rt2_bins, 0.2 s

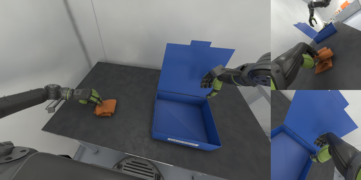R 450 -236 1001, 0 -1 -100, 99 10 0, 42, tips 15 18 124, 21 75 125, 4 75 125, -13 76 122, -28 77 109. L 374 297 846, 15 -53 -83, -21 81 -55, 1, tips 16 -43 122, 23 -61 126, 4 -58 125, -13 -52 122, -28 -54 109. Base. Head 11 49. Camera 98 16 1341, 64 13 -75, 20 -98 0

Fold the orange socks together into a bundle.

0 128 128 128 128 128 128 143 128 128 128 128 128 128 128 128 128 128 128 128 128 128 128 128 129 124 121 127 133 255 128 128 128 128 128 128 128 128 128 128 128 128 128 128 128 128 128 128 128 128
